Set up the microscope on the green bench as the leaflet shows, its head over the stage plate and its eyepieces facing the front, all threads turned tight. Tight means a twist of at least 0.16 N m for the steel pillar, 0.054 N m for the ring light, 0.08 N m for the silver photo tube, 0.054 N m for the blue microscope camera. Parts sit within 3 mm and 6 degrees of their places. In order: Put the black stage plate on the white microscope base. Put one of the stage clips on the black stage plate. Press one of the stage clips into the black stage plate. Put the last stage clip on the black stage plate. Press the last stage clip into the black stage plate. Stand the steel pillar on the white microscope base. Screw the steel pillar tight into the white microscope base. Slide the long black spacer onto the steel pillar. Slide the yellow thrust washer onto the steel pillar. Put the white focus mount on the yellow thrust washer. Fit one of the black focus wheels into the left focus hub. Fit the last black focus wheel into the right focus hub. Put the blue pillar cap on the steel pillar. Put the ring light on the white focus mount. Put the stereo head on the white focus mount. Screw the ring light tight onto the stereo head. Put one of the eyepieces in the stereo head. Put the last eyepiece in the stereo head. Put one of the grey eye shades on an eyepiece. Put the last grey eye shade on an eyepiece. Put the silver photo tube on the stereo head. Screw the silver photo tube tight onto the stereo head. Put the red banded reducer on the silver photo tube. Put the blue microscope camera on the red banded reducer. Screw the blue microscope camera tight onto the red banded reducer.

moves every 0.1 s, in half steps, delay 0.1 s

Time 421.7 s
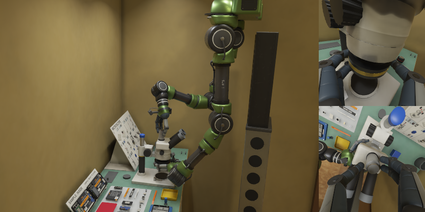C513 R509632641497600503460496592033t500475646i512525647m488526647e584597682 L513678641446516583582490556071t500545645i512447646m488468645e577599584

Rt500505500i500495500m500494500
Rt500505500i500495500m500494500
Rt500503500i500499500m500494500
Rt500504499i500497499m500496499
Rt500509496i500493497m500494497
Rt500513495i500490497m500491496
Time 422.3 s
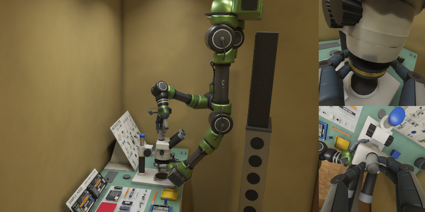C513 R509632641497600503460496592023t500480645i512521646m488521647e584597682 L513678641446516583582490556071t500545645i512447646m488468645e577599584

hold
Rm500490497
Ri500490497
R502498501498514499500
R502498501498538499500
R502498501498568499500
R502498501498590501500
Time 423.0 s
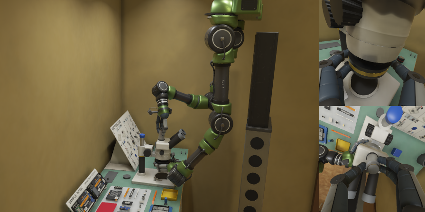C513 R509632641498600503477496597023t500480645i512521646m488520647e586597683 L513678641446516583582490556071t500545645i512447646m488468645e577599584

R500498500498606501500
R500498500498612501500
R500498500498608501500
R499498502498596501500
